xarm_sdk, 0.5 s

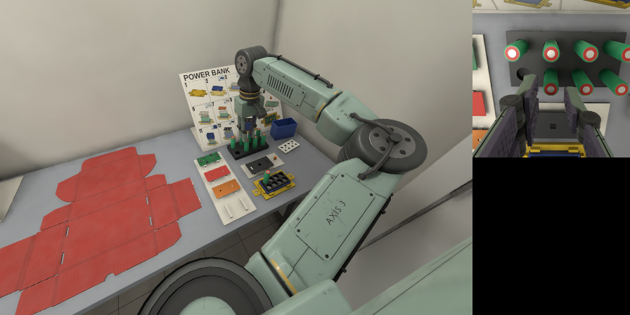R 680 -260 99, 0 0 -100, 9 -100 0, 26. Base. Head -22 46. Camera 231 -31 490, 65 -26 -72, -38 -93 0
arm.set_servo_cartesian([680.3, -259.9, 98.8, 179.8, 0.0, 5.3])
arm.set_gripper_position(187)
base.move(0.0, 0.0, 0.0)
head.move(-22.3, 45.8)

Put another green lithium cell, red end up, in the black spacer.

arm.set_servo_cartesian([680.9, -260.0, 81.1, 179.7, -0.2, 5.3])
base.move(-0.1, -0.1, 0.0)
head.move(-22.2, 45.8)
